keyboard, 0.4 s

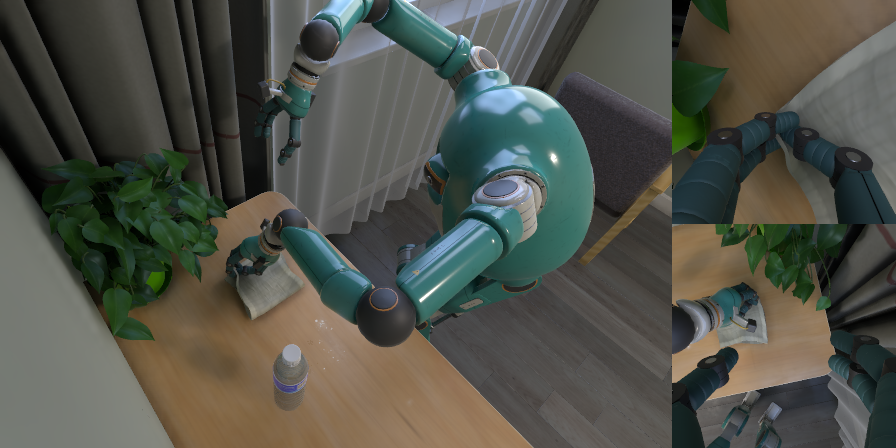R -75 588 699, -36 91 -22, -52 0 86, 80, tips 0 -49 145, 12 48 147, -12 47 147. L -148 861 549, -53 84 5, 84 54 -5, 0, tips 0 5 145, 12 4 143, -12 -6 148. Camera 892, 8 77 64, 99 -11 0

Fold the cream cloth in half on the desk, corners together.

L> a5 r3 z65 thumb 0 59 13 index 0 -52 9 middle 0 -55 11
